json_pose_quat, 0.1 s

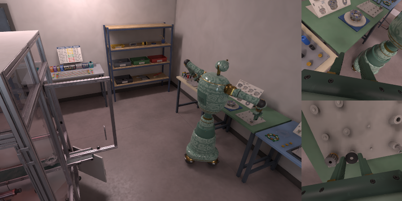R 405 -387 905, 0 0 -100, 100 -2 0, 32. L 184 463 1078, 38 -66 -65, -86 -51 0, 40. Base. Camera -1528 -1557 2198, 35 80 -49, 92 -40 0
{"right": {"position": [0.405, -0.387, 0.905], "rotation": [0.001, 0.716, 0.698, 0.000], "gripper": 0.032}, "left": {"position": [0.184, 0.463, 1.078], "rotation": [0.210, 0.787, -0.451, 0.364], "gripper": 0.040}, "base": [0.000, 0.000, 0.000]}

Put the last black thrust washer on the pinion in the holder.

{"right": {"position": [0.382, -0.385, 0.918], "rotation": [0.000, 0.716, 0.698, -0.001], "gripper": 0.028}}
